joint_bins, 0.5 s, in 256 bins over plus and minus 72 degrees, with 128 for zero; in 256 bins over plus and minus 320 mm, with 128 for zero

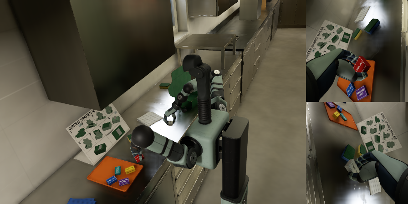R joints 142 66 56 142 55 0 -48, 387 -183 1033, 0 0 -100, 81 58 0, 26, tips 13 20 104, 17 59 105, 3 59 105, -10 57 102. L joints 169 38 10 141 16 0 -47, 389 185 1030, -1 1 -100, -82 57 1, 37, tips 13 -14 105, 17 -65 105, 3 -64 106, -11 -64 102. Torso joints 741. Base. Camera -379 979 1975, 53 -70 -48, -83 -54 -14

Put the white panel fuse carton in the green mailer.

128 128 128 128 128 128 128 34 128 128 128 128 128 128 128 128 128 128 128 128 128 128 128 128 128 128 128 69 128 128 128 128 128 128 128 128 128 128 128 128 128 127 70 125
